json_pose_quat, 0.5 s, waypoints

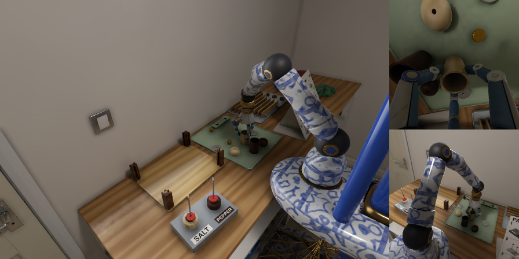R 483 -112 65, 0 -1 -100, 76 -66 0, 46, tips 0 -30 146, 27 16 146, -27 16 146. Base. Camera -47 794 812, 59 -58 -56, -72 -69 -6
{"arm": {"position": [0.483, -0.112, 0.065], "rotation": [0.003, 0.910, 0.415, -0.002], "gripper": 0.046, "thumb": [0.000, -0.030, 0.146], "index": [0.027, 0.016, 0.146], "middle": [-0.027, 0.016, 0.146]}, "base": [0.000, 0.000, 0.000]}

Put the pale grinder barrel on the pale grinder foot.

{"arm": {"position": [0.450, 0.032, 0.174], "rotation": [0.004, 0.906, 0.422, -0.003], "gripper": 0.031, "thumb": [0.000, -0.017, 0.142], "index": [0.012, 0.006, 0.139], "middle": [-0.012, 0.006, 0.140]}}
